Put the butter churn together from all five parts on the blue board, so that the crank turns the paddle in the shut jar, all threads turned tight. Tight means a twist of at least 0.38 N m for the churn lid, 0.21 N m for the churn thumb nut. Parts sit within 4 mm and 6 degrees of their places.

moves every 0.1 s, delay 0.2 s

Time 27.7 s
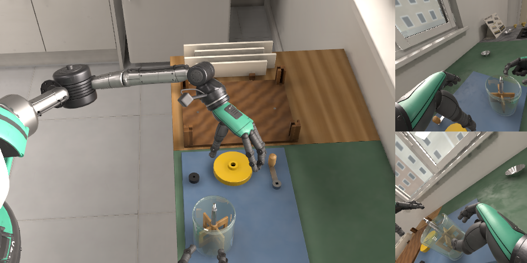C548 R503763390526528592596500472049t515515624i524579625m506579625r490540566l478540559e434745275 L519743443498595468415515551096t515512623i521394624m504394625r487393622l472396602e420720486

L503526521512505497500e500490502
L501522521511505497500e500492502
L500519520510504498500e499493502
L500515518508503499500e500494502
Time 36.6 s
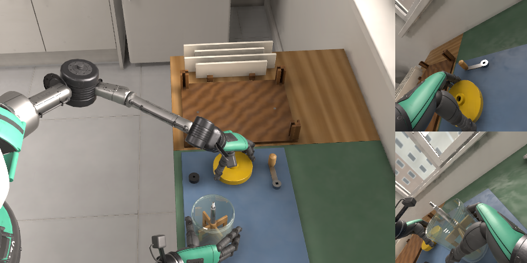C548 R507771412527528592596500472096t515483621i521609623m504601626r488601622l473596606e435757299 L522776466502600501418502442096t515515622i521395624m504395626r487399621l472400605e423716485

Rt499509503r500499500l499501500 L495452480499473501500e523488485
L494453479500472501500e526489481
L494453479500471501500e528487478
L494455478500471502500t498497501i500503501
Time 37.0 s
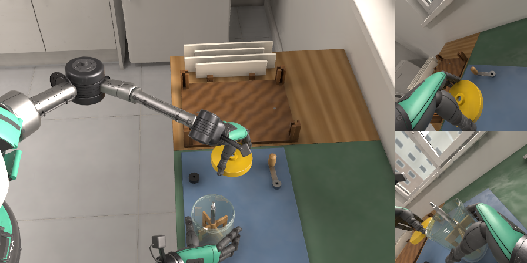C548 R507771412527528592596500472096t515483621i521609623m504601626r488601622l473596606e435757299 L521761461502600501436501423096t515515622i521395624m504395626r487399621l472400605e429712483

L494461476500473502500
L494467473500475502500e525472473
L492478466500474501500e522451472
L489486458500472501500e519442466
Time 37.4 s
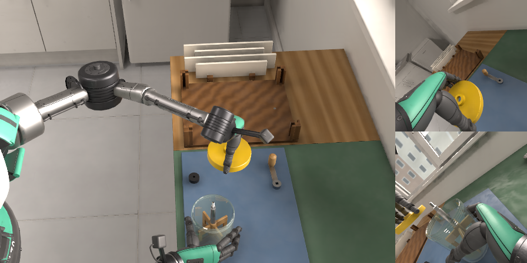C548 R507770412527528592596500472096t514483621i521609623m504601626r488601622l472597606e435757299 L518741451501600501476501403096t514516621i521396625m504396626r487399621l472400605e440707473

Rt500509503i500494502m500497500r500497501l500501500 L486494453500471501500e518450458
L486498451500471501500e516462453
L486500451500472501500t501495501i499501500m500501500e515472450
Ri500496501r500498500l500502499 L486501451500472501500e513480449
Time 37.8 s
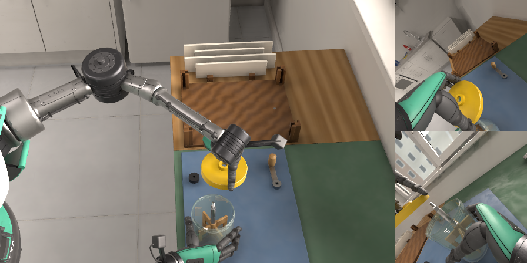C548 R507770412527528592596500472096t515484621i521608623m504601625r488601622l472598606e435757299 L514737434500600501515501401096t514516621i521396625m504396626r487399621l472400605e448687460

L488502457500475501500e509487455
L491502466500481501500e505492465
Ri500498501m500496500r500496501l500502499 L495501480499488501500e502496479
L497500491e501500492
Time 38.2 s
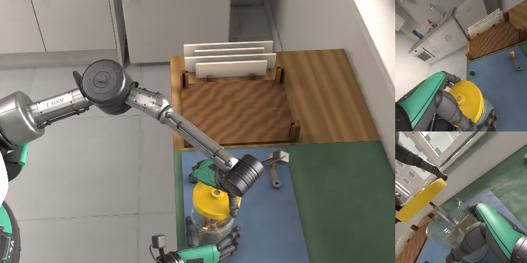C548 R507771412527528592596500472096t515485622i521606624m504601625r488601622l472599605e435757299 L509738416500600502550502413096t516515621i520395624m504395626r487399621l472400605e453678440

hold
Lt498496501i500502501m500502500
hold
Rr500498500
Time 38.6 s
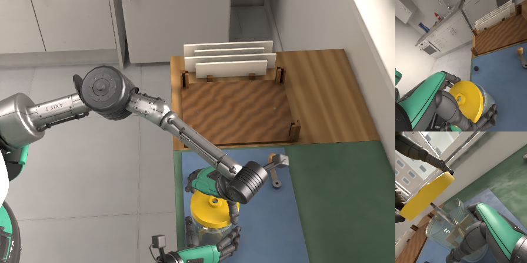C548 R507771412527528592596500472096t515485622i521607624m504601625r488601622l472601604e435757299 L508738413499600501556502417096t516515621i520396625m504395626r487399621l472400605e453678435

L500500500
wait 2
L499502505
L498505509500500501500
L498508510
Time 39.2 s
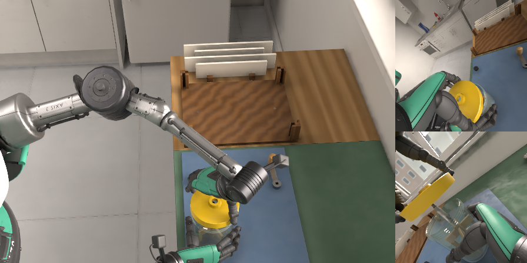C548 R507771412527528592596500472096t515485622i521607624m504601625r488601622l472601604e435757299 L508738413499600501556502417096t515515622i521395624m504395625r487399621l472400605e454678435

L499510507500500501500
L499512504
L500513501
L500512500
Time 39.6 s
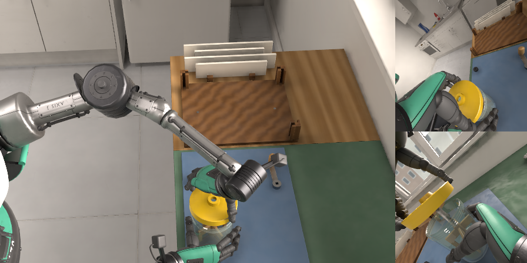C548 R507771412527528592596500472096t515485622i521607624m504601625r488601622l472601604e435757299 L507741416498600501556502417096t515515622i521395624m504395625r487399621l472400605e453679438

L500511500
L500506501
L500502501
hold
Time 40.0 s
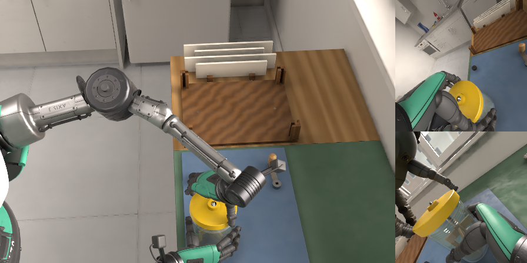C548 R507771412527528592596500472096t515485622i521607624m504601625r488601622l472601604e435757299 L507746416498600501556502417096t515515622i521395624m504395625r487399621l472400605e454681438

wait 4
L499498499502500498500
L499498498503500497500
L499500498503500497500
L500503499
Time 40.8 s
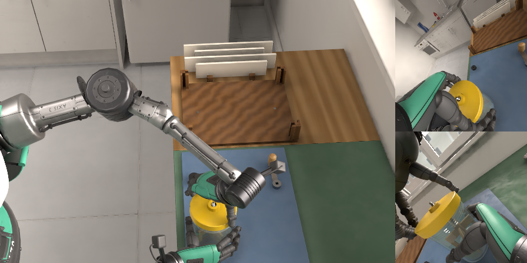C548 R507771412527528592596500472096t515485622i521607624m504601625r488601622l472601604e435757299 L507747416499600502556503417096t515515622i521395624m504395625r487399621l472400605e454682438

L500506500
L500508500
L500508500
L500507500
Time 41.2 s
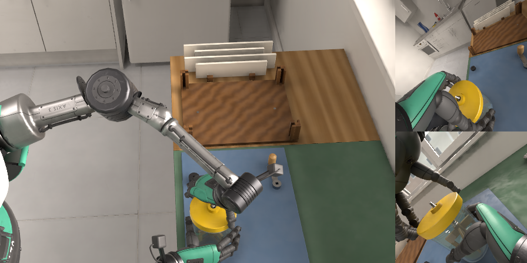C548 R507771412527528592596500472096t515485622i521607624m504601625r488601622l472601604e435757299 L507748416501600505556503417096t515515622i521395624m504395625r487399621l472400605e454682438

hold
hold
hold
hold
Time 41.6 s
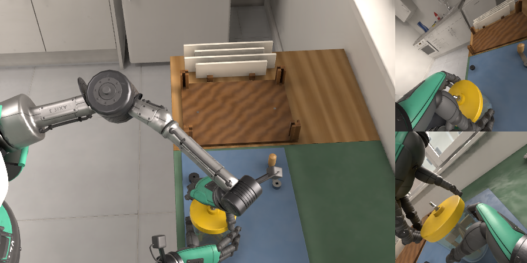C548 R507771412527528592596500472096t515485622i521607623m504601625r488601622l472601604e435757299 L507750416501600505556503417096t515514622i521394624m504394625r487399621l472400605e454683438

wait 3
Rt500511504i500493503m500494501r500495501 L500502499500512500500t500493501i501507502m500505500r501504501e498493502
Rt500518505i500489504m500492501r500494501 L501502498500526500500t500486503i500511503m500507501
Rt500521505i500487504m500491501 L501502497500540500500t499483503i500513503m501508501r501505501
L501501497500550499500t498484503m501509501e487479523
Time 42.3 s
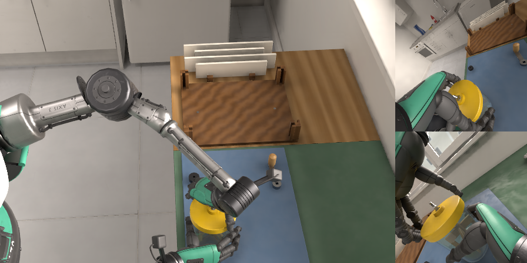C548 R507771412527528592596500472096t515484621i521608623m504601625r488601622l472601604e435757299 L508750416502600505547503412096t516513622i521394624m504394625r487399621l472400605e454682438

L501501497500556499500r501505501
Rr500494501 L501501496500557499500e482481532
L500500496500556499500e479485536
L499500497499556499500e476490540
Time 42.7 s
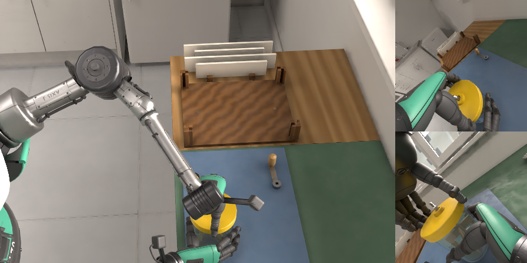C548 R507771412527528592596500472096t515487623i521607624m504600626r488601622l472601604e435757299 L508751415504600503479504402096t515513622i521396625m504395625r487399621l472400605e450674446

L498501498499556499500e474503547
L499500498500556499500e471513552
L498499499500556498500e470523550
Rt499518504m500491500r501493501 L498499500499554498500i499509503m501507501
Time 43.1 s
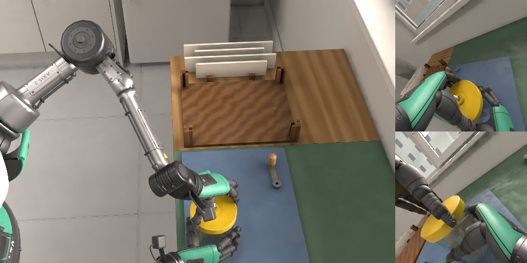C548 R507770412527528592596500472096t515487623i521607624m504600626r488600622l472601604e435757299 L507751413504600499415503447096t514514622i521397625m504396625r487399621l472400605e440670463

L498499501499550498500
L498499501499545499500
L499499501500541499500
L499499501499538499500
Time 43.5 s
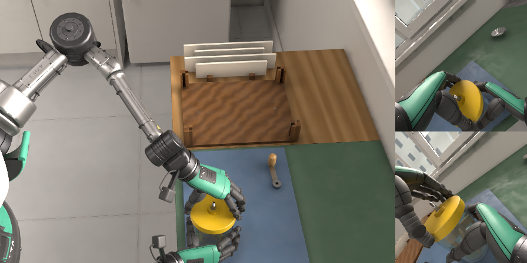C548 R507770412527528592596500472096t515487623i521607624m504600626r488600622l472601604e435757299 L506751412502600497402503518096t516514622i521396625m504396626r487400621l472400605e429678480

L500499502499537499500e497526509
Re500500500 L500499503499538499500
Rt499517504i499487504 L499499503499540499500t496483503r501503501e506534502
L499499503499542499500
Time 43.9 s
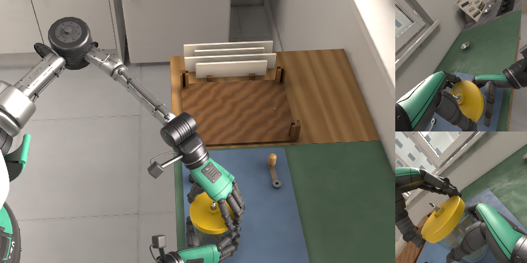C548 R507771412527528592596500472096t515487623i521607624m504600626r488600622l472601604e435757299 L505752413500600496426502567096t517514622i521397625m504396626r487401622l472400605e425685484

L498501503499546500500t494483503
Rt499517504i500488503r500494501 L499500503499552500500
L500500503499555500500
R499500500500499500500 L500501503499556500500
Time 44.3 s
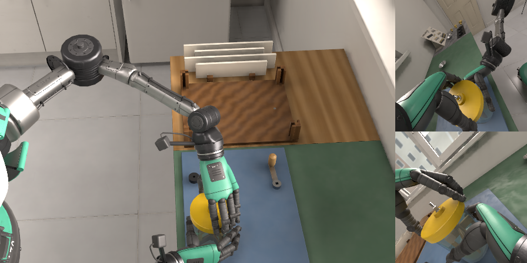C548 R507770412527528592596500472096t515486622i521607624m504600626r488600622l472601604e435757299 L504752414498600497479502598096t517514622i522396625m504396626r488400622l472400605e430696482

L500501503500556500500t493484503e538503451
L500502502500556501500e535497445
L501502502500549501500
L501501501500539501500
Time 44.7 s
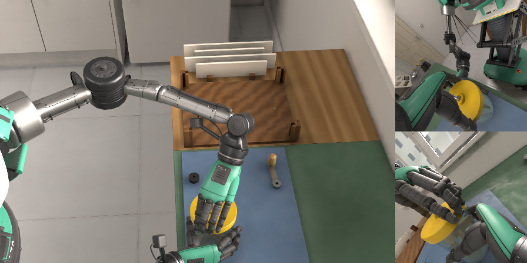C548 R508770412527528592596500472096t515485622i521607624m504599626r488599622l472601604e435757299 L504751415497600499555503584096t516514622i522396625m504396626r488400622l472400605e444700467

L501501501500525501500
R498500501
hold
hold
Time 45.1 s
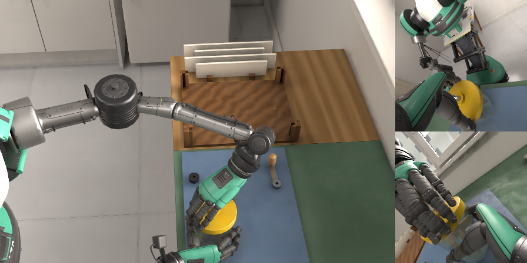C548 R508770412527528592596500472096t515485622i521607624m504599626r488599622l472601604e435757299 L505751416496600501587503549096t515514622i522396625m505395625r488399622l472400605e453699451

Rt498522505i500485504 Lt497490502i499507502m500505501r501502500
Rt499533505i499479505m500489500r500493501l500499500 L500502499t499498500i500502500m500501500r500501500
Rt499535505 L500502499500500501500t500501499i500499500m500499500r500499500l500499500
Ri500479505m500489500l500502499 L499501499500498501500t500502499m500499500l500499499
Ri500480505l500505497 L499500499500488501500t499503499i500499500m500499500r500498500l500498499e496498510
L499499499500475501500t499503499i500499500m500498499l500496498
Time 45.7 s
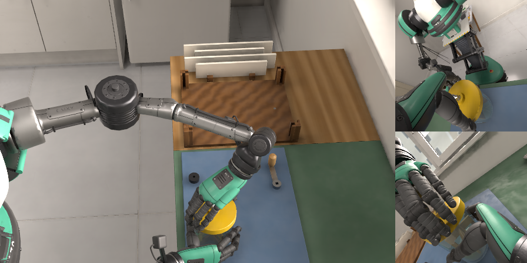C548 R507770412527528592596500472096t514487622i520606624m504598626r488599622l472600604e435757299 L505752416496600501587503549096t515514622i522394624m505394625r488398622l472400605e453699450

Rm500488500l500498501 L499498500500461501500t500506496i499493495m500492495r500491497l500493496
Rl500497502 L499498499499450501500t498507496i499489493m500491494r500489495l500489493e475499548
L499498498499445501500t500504497i499489493r500489495
Rl500498501 L499497497498444502500t501502499i500495497r500493496e463494548
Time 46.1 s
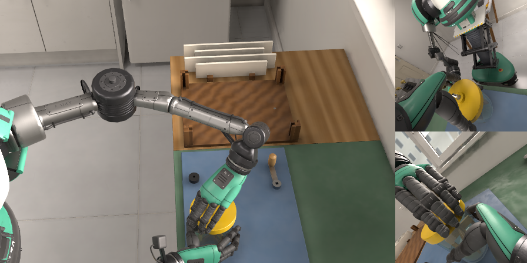C548 R507770412527527592596500472096t514487622i521605624m504598626r487599622l473601604e435757299 L505752415496600500568502573096t515519620i522391623m505390624r488394621l472397603e450699459

L500497497498444502500m499498499l500495496
L501498498498444501500i500502501
L501498498499449501500e470486525
L500498497499454501500e477479516
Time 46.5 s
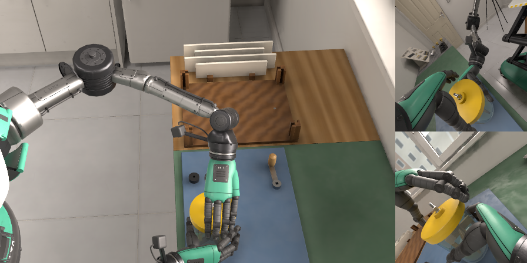C548 R507770412527527592596500472096t514487622i521605624m504598626r487599622l473598606e435757299 L505752414496600497496503600096t515523617i521382617m504383619r488383615l472388597e436697478

L501499497499457501500
L501500498499460501500e491479503
L501499498499463501500
Re500500501 L501500499500462501500e501496499
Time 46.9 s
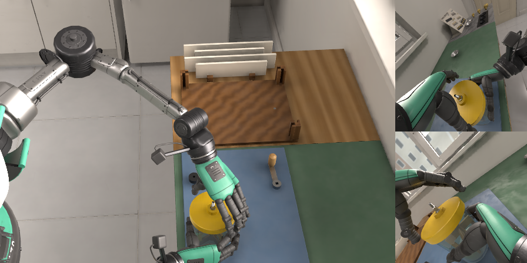C548 R507770412527527592596500472096t514487622i521605624m504598626r487599622l473598606e435757299 L506752413499600495434503575096t515523617i521383618m504382619r488383615l472385595e426690485

L502500499500459501500e507506496
Rt500532505r501492501l500499500 L503500500500455501500
L503500500500451502500
L503500501500447502500
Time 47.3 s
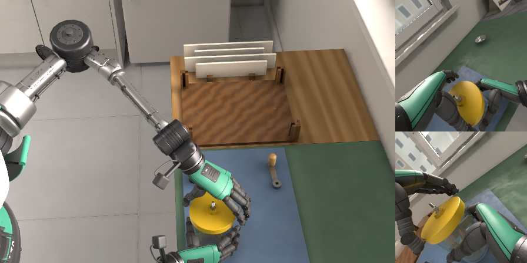C548 R507770412527528592596500472096t514487622i521605624m504598626r487599622l473598606e435757299 L506752413501600493404503529096t515523617i521383618m504382619r488383615l472385595e426687484

L503500501501445502500e534493465
L503500502501444503500
L501501502501444504500e534496455
L500501502501444504500
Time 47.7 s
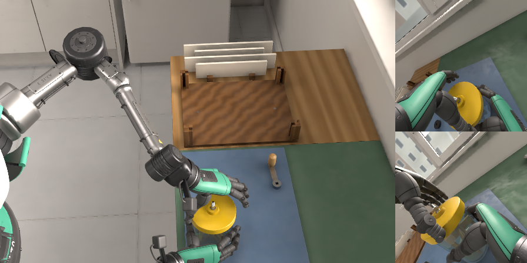C548 R507770412527528592596500472096t514486622i521605625m504598626r488598622l473597606e435757299 L508752413504600494409501458096t515523617i521383618m504382619r488383615l472385595e436686475

L500500503501444504500
L499501503501444505500e521500456
L497502502501444505500e516490454
L497499501501445504500e512487455
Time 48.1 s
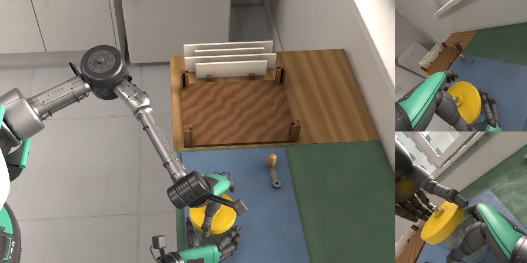C548 R507770412526528592596500472096t514486622i521605625m504598626r488598622l473597606e435757299 L509752414505600497466499406096t515523617i521383618m504382619r488383615l472385595e448687459

L498499501500453504500e507490463
L499498501499464503500
L499498501500479502500
L498501500
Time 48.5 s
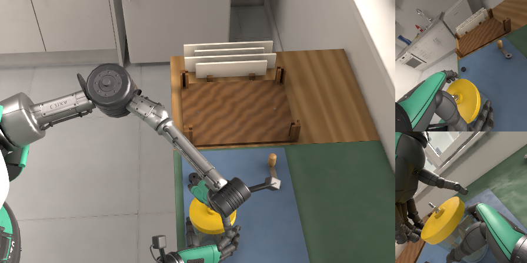C548 R507770412526527592596500472096t514486622i521605625m504598626r488598622l473597606e435757299 L508752416501600500540500408096t515523617i521383618m504382619r488383615l472385595e454683441

hold
hold
L499499501t500499501i500502502m500502502r500502501l500502502
Lt500495503i500505503m500505503r500504503l500505504
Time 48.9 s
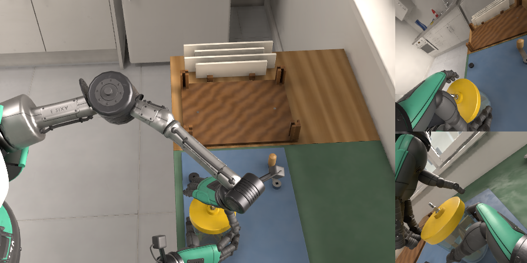C548 R507770412526528592596500472096t514486622i521605625m504598626r488598622l473597606e435757299 L508752416500600500556500417096t515523617i521383618m504382619r488383615l472385595e455684438

Rt501532505i499482504r500492501l500501500 L499498502i500506504m500506504r500504503
Li500507504m500506503r500504503l500504503
Rl499503499 L499499501i500506503m500505503r500505503l500504503
Rl499500500 Lt500498501i500507503m500506503r500506503l500506504
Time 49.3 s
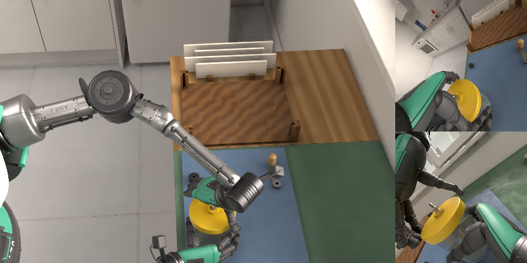C548 R507770412526528592596500472096t514486622i521605624m504598626r488598623l473598606e435757299 L508752416500600500556500417096t515519620i521388621m504388622r488386618l472390598e455684439

Lt500495503i500506502m500505502r500506502l500506504
Li499500500m500506501r500505501l500505503
Lt500495503i500499500m501500500r500504501
Rl500501499 L500500499499502500500t500497501i500499500m500501500r500504500
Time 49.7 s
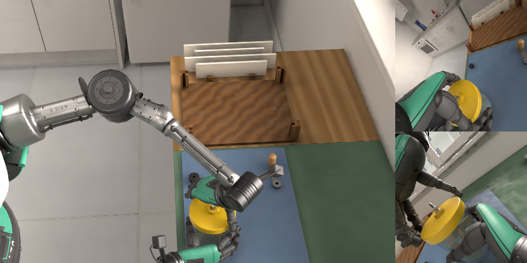C548 R507770412527528592596500472096t515486622i520606624m504598626r488598623l472598606e435757299 L508752417500600500556501417096t515516622i521394624m504393625r488393621l472397603e454684439

L500500498500512499500t500490503i500506502m500503501
Rl500506497 L500500498500524499500t499483504i500511503m500507501r500503501
Rt500532505l500507496 L501500497500539499500t499478504i500513503m500509501r500505501e493483512
L501500496500550499500t498479505
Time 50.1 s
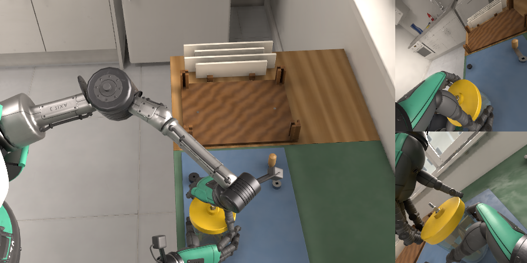C548 R507770412527528592596500472096t515486622i520606624m504598626r488598623l472599605e435757299 L508751416500600500546500411096t516514622i521393624m504392625r487396621l472398604e454683440

Rl501498501 L500500495501555499500t498477506i499512504m501510501r501504501l500502501
Rl500497502 L499500495501555499500r502505501e484482527
L498500496501555499500m501510501l500502501e481484531
Rl500498501 L497500496501555499500e478489536
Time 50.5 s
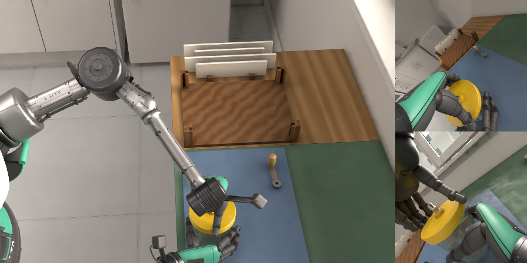C548 R507770412527528592596500472096t515486622i520606624m504598626r488598623l473601604e435757299 L508752415500600499479500402096t516513622i522395624m503393625r487396621l472399604e450676448

L496499497501555499500e475495540
L496499498500555499500e472502543
L496499500500555499500e471515546
L496499501500554498500
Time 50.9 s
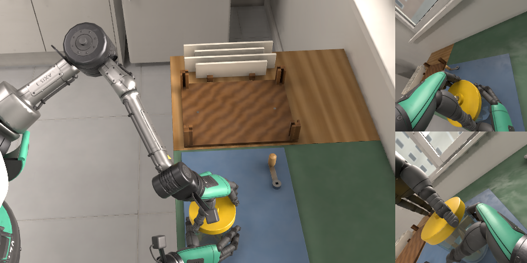C548 R507770412526527592596500473096t514486622i520605624m504598626r488598623l473599605e435757299 L507752413499600500416500446096t516513623i522395625m503394625r487397621l472401605e441671462

L497498502500550498500
L497498503500547498500t496477505i498511503
L498499503500543499500
L499498504499540499500
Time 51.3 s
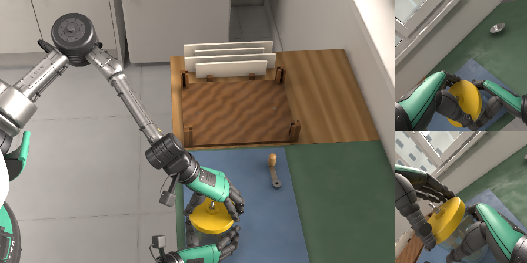C548 R507770413527528592596500473096t515486622i520605624m504598626r488598623l473599605e435757299 L505752412499600501402499518096t516513623i522396625m504395625r488397622l472401605e430677478

L500498505499538499500e494521511
L500499505499535499500e499530508
L500500505499533499500t492476504i500509502
L500499504499524500500t488477504m502507501
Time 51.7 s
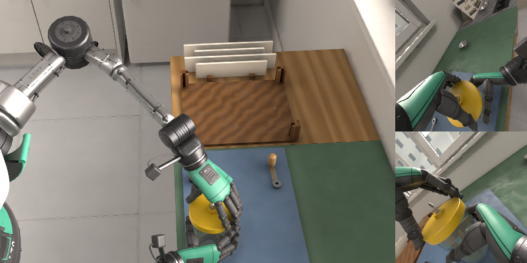C548 R507770413527528592596500472096t515486622i521605624m504598626r488598623l473599605e435757299 L504752413500600501427499568096t519513623i521396625m503395625r488398622l472401605e425684484

L500500502499512500500t485478504m502508501
Rt497533505i500482504m501489501 Lt482478503r502504501
Lt481478502i501508502
hold
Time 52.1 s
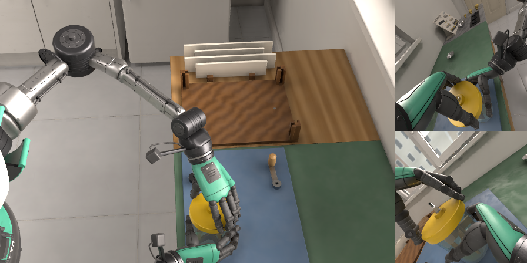C548 R507770413528528592596500471096t516486622i520605624m504598626r487598623l473599605e435758300 L503751413501600500447501585096t522512623i521398625m503396626r487398622l472401605e426691485

L502502502500502501500
Lt484477503i500507502m502507501r502503501
Rt496533505r500494501
hold
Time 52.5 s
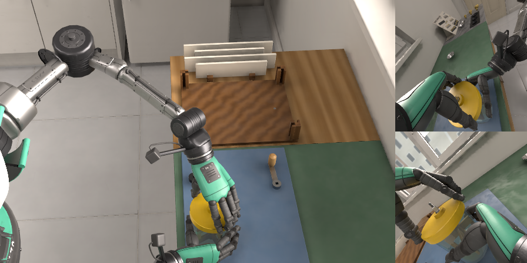C548 R507770413528528592596500471096t516486622i521605624m504597627r488597623l473599605e435758300 L503752413501600500447501585096t518512623i521398625m504396626r488398622l472401605e426691485

L502502503500504501500
Rt495533505i500483504 L502502503500509501500
L502502503500513501500
L501502502500514500500
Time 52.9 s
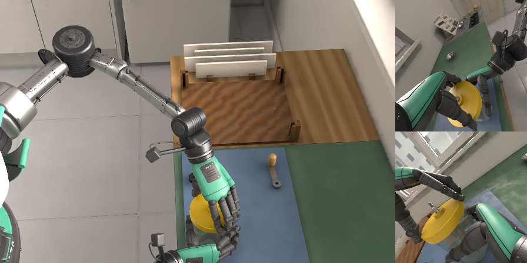C548 R507770413528528592596500471096t516486622i521605624m504598627r487598623l473599605e435758300 L503751413501600500449501586096t517512623i522398625m504395626r488397622l472401605e426691485

L501502502500511500500
Lt485477503i501506502
Rt494532504i501483504r501494501
hold
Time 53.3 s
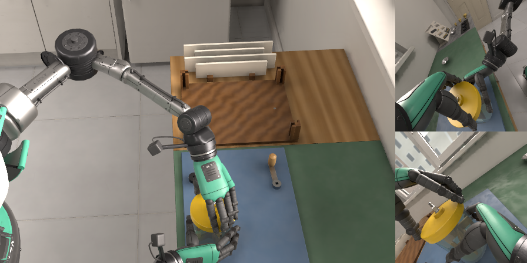C548 R507770413528528592596500471096t514486622i521604625m504598627r487598623l473599605e435758300 L503751414502600500462501593096t514512623i521398626m504395626r489398622l472401605e427693484

Lt494477504m501508501r500502500
hold
Rt498532505r500494501 Lt496477504
L502502501500506501500
L501502501500514501500t497478504r499503501
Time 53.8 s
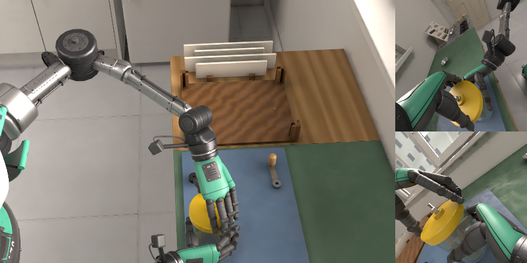C548 R507770412527528592596500471096t513487622i521604625m505598627r488598623l473599605e435757299 L503751414501600500463500593096t511512623i523398625m505395626r489398622l472401605e428693484

L501502501499519501500
Rt499533505i499484504r500495501 L500503501499521501500e512504490
L499503501499517501500t490478503i500508502m502509500r501501500
L499503501499510501500
